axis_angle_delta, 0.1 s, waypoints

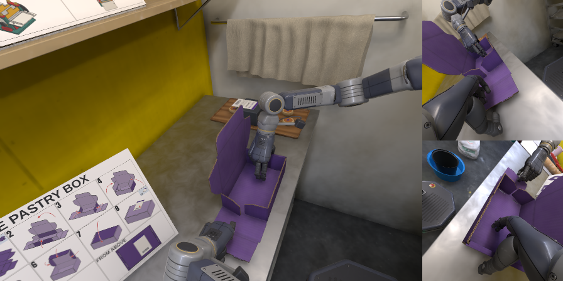R 479 -105 31, 0 -28 -96, 5 96 -28, 89, tips 15 -5 125, 23 100 125, 7 97 125, -10 40 66, -22 39 60. L 480 231 10, 1 -14 -99, -8 99 -14, 30, tips 15 -16 107, 16 -78 107, 6 -44 74, -10 -40 66, -22 -39 60. Base. Camera 295 493 640, 45 -65 -61, -87 -49 -12

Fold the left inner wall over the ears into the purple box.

right position: -0.1 -0.5 -1.6; rotation: -0.97 0.24 -0.05 3.4; gripper: 9.5; thumb: 0.0 0.0 0.0; index: 0.1 0.2 0.0; middle: -0.2 1.4 0.0; ring: 0.0 0.0 -0.1; little: 0.0 0.0 0.0
left position: 0.2 -1.3 -0.7; rotation: 0.55 0.83 -0.05 0.1; gripper: 3.0; thumb: 0.0 0.0 0.0; middle: 0.0 0.0 0.0; ring: 0.0 0.0 0.0; little: 0.0 0.0 0.0
base: 0.0 0.0 0.0
